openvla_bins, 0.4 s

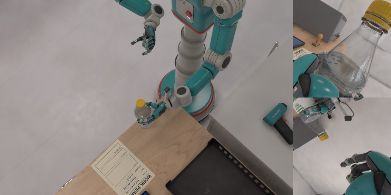R -28 -173 1044, -75 57 -34, 66 68 -33, 32, tips 9 2 82, 10 60 82, 4 28 49, -7 26 44, -15 25 40. L -21 45 1084, -97 -12 22, 20 -91 36, 52, tips 10 -8 83, 12 -71 78, 2 -68 83, -9 -71 79, -19 -72 65. Camera 1155, -7 -38 -92

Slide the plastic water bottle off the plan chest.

128 128 128 128 128 128 129 128 128 128 128 128 128 128 128 128 128 128 128 128 128 128 127 69 153 129 132 136 148 128 128 128 128 128 129 129 128 129 128 126 128 128 128 128
